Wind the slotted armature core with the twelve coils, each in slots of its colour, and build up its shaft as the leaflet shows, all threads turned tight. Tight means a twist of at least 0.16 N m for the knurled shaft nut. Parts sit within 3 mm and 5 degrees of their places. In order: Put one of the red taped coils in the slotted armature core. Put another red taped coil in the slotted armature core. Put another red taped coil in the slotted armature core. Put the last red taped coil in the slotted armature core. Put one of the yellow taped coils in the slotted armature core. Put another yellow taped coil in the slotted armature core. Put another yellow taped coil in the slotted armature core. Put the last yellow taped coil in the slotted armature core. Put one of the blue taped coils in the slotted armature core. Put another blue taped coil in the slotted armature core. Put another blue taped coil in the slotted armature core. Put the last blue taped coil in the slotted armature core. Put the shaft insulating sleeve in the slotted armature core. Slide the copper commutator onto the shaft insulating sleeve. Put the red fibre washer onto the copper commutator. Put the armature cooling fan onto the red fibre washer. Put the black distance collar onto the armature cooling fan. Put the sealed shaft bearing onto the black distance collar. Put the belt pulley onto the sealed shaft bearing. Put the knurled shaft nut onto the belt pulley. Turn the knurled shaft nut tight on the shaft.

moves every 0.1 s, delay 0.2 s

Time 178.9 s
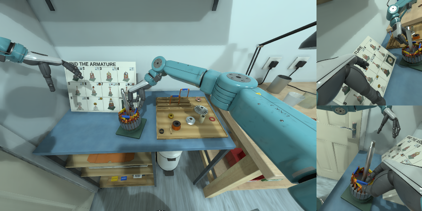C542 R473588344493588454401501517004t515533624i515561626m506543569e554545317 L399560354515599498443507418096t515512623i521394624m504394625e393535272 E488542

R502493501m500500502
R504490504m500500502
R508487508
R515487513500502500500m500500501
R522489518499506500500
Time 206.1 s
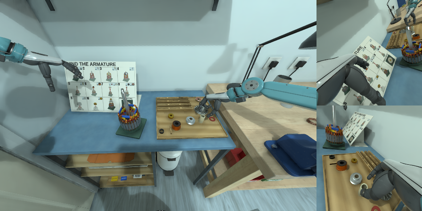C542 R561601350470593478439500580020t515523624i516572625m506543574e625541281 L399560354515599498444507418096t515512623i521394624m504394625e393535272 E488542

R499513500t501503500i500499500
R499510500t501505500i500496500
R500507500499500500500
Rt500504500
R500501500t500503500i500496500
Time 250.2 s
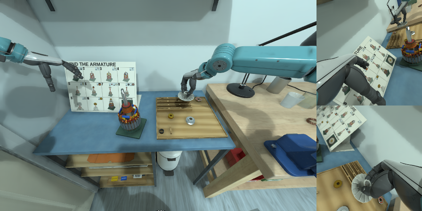C542 R533577362494600497462500593019t515530624i521564625m504564625e607523298 L399560355515599498444507418096t515512623i521394624m504394625e393535272 E488542

R447472484e463477512
R447472484e460476510
R447472484e458478508
R447472484e457479505
R447473484e454481503
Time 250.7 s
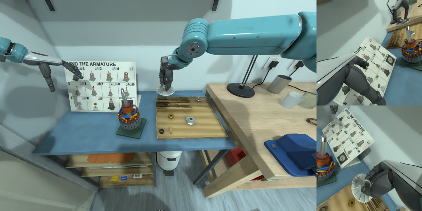C542 R505562353494600497462500592019t515530624i521564625m504564625e588512305 L399560354515599498443506418096t515512623i521394624m504394625e393535272 E488542

R447472484e453483500
R447473484e452485497
R449476484e453488495
R457484487e460492494
R466495489
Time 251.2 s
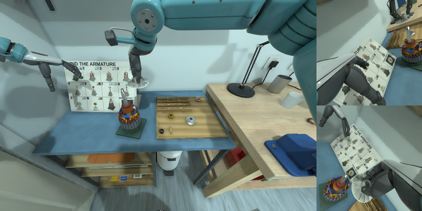C542 R477547344494600497462501592019t515530624i521564625m504564625e563502306 L399560354515599498444506418096t515512623i521394624m504394625e393535272 E488542

R478506494
R488512497
R495513499501500501500
R499510499
R500506500
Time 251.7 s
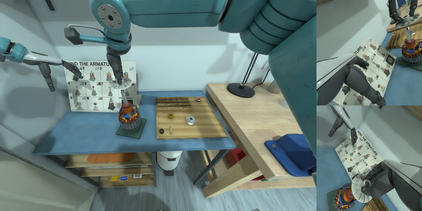C542 R463548340494600497462500593019t515530624i521564625m504564625e549501304 L399559354515599498443506418096t515512623i521394624m504394625e393535272 E488542

Rt500518494
R500501500
hold
hold
hold
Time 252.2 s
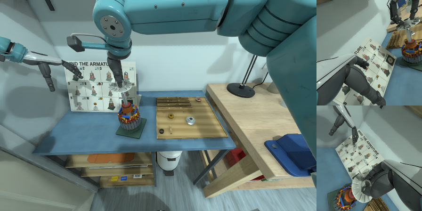C542 R463550340493600498462499592019t515530624i521564625m504564625e549502305 L399559354515599498443507418096t515512623i521394624m504394625e393535272 E488542

R500502500500500499500
R501504500
R501507500
R501509500
R500511500
R500511500
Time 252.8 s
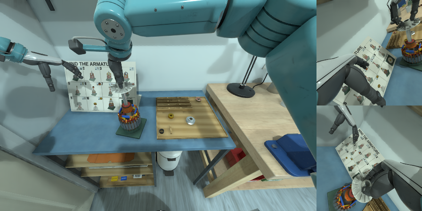C542 R464552340494600498462500592019t514530624i521564625m504564625e549502305 L399559354515599498444507418096t515512623i521394624m504394625e393535272 E488542

R500511499
R500510500
R500509500
R500508500
R500505500
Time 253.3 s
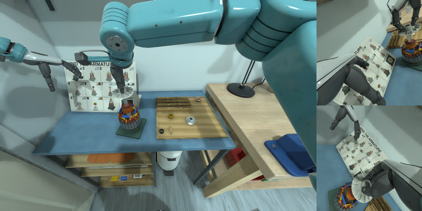C542 R464557340494600498462500592019t514530624i521564625m504564625e549504306 L399559354515599498444507418096t515512623i521394624m504394625e393535272 E488542

R500503500
hold
hold
hold
R500503500e499498499
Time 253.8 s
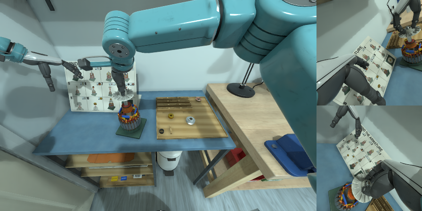C542 R464560340494600498462500592019t514530624i521564625m504564625e549505307 L399559354515599498444507418096t515512623i521394624m504394625e393535272 E488542

R500506500
R500511500
R500516500
R500519500
R500519500t502518494
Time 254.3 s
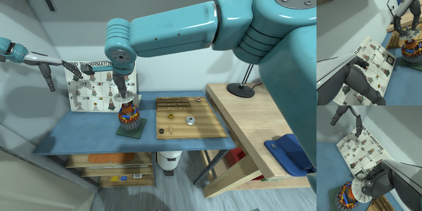C542 R464564340494600498462500592019t514530624i521564625m504564625e548506307 L399560355515599498444507418096t515512623i521394624m504394625e393535272 E488542

R500516500
R500513500
R500509500
R500505500
hold
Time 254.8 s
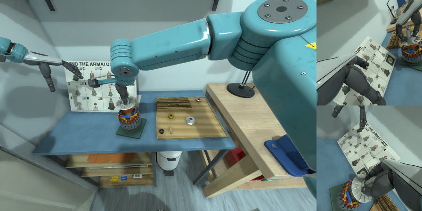C542 R464572340494600498462500592019t515530624i521564625m504564625e548510309 L399560354515599498443506418096t515512623i521394624m504394625e393535272 E488542

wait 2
Rt501509498i500494498m501496499
Rt500499500i500499500m500499500
Ri500501500m500501500
Rt500499500i500502500m500502500
Rt500499500i500502500m500503500
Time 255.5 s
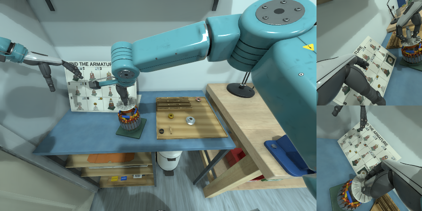C542 R464573340494600498462500592021t515528624i521564625m504564625e548511309 L399560354515599498444507418096t515512623i521394624m504394625e393535272 E488542

Rt500498500i500503500m500503500
Rt500495500i500506500m500505500
Ri500505500
hold
hold
hold
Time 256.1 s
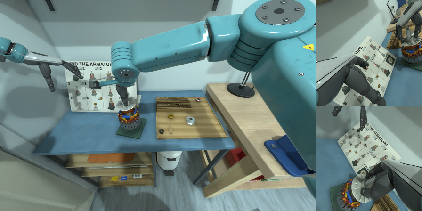C542 R464573340494600498462500592032t515523624i521571625m504570625e548511309 L399560354515599498444507418096t515512623i521394624m504394625e393535272 E488542

R500499500
R502496500
R504493501
R509490504500502500500e507492497
R516488507500503500500
R524488510500505499500
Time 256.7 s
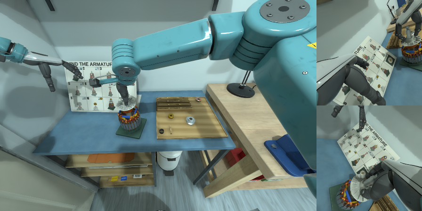C542 R465571340494600498462500593034t515522624i521572625m504571625e549510309 L399560354515599498443507418096t515512623i521394624m504394625e393535272 E488542

R531489512501507499500
R535495511500509499500t500501500i500499500m500499500
R535503507500512499500e521495498
R533515500500515499500e514496498
R529527492500517498500e508500500
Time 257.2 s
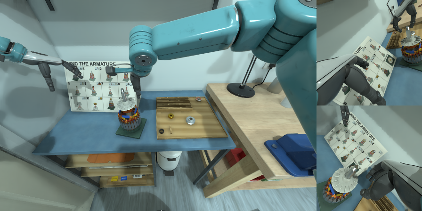C542 R479566345495600499474500597034t515522624i521571625m504571625e559506308 L399559354515599498443507418096t515512623i521394624m504394625e393535272 E488542

R528540486500520498500e500506503
R526548482500522498500e494509505
R525552479499523498500e487514507
R523552478499522498500
R521548481499520498500
